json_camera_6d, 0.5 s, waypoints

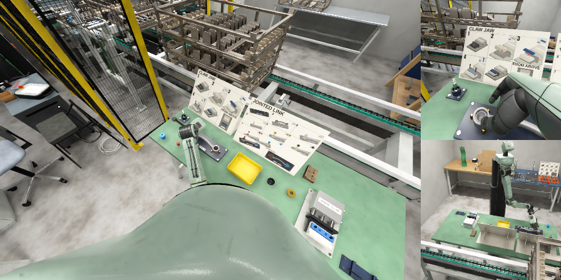R -118 -76 938, -37 21 91, 69 -60 42, 22, tips 19 27 149, 20 85 150, 8 52 88, -13 49 79. Base. Camera 1674, 0 -57 -82
{"arm": {"position": [-0.118, -0.076, 0.938], "rotation": [-0.628, -0.775, -0.076, 0.686, -0.597, 0.415], "gripper": 0.022, "thumb": [0.019, 0.027, 0.149], "index": [0.020, 0.085, 0.150], "middle": [0.008, 0.052, 0.088], "ring": [-0.013, 0.049, 0.079]}, "base": [0.000, 0.000, 0.000]}

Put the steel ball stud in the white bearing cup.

{"arm": {"position": [-0.102, -0.073, 0.915], "rotation": [-0.628, -0.774, -0.075, 0.685, -0.597, 0.417], "gripper": 0.022, "thumb": [0.019, 0.027, 0.149], "index": [0.020, 0.085, 0.150], "middle": [0.007, 0.052, 0.089], "ring": [-0.013, 0.048, 0.079]}, "base": [0.000, 0.000, 0.000]}
